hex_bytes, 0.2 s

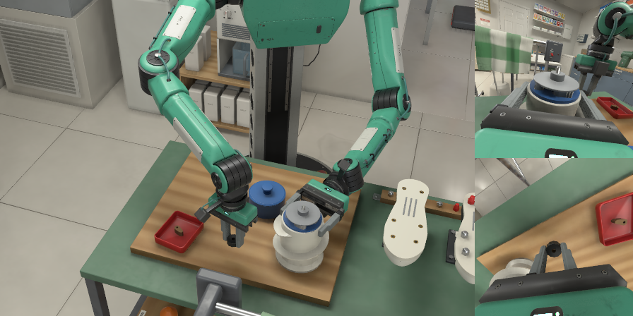R -16 1086 990, 1 100 0, -80 1 60, 29. L 151 1043 1006, -63 0 -78, -78 0 63, 98. Base. Camera 1184, 0 64 77, 100 1 0

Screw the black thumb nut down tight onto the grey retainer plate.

70C6E059F807801515D3980080080080080080045D800800800
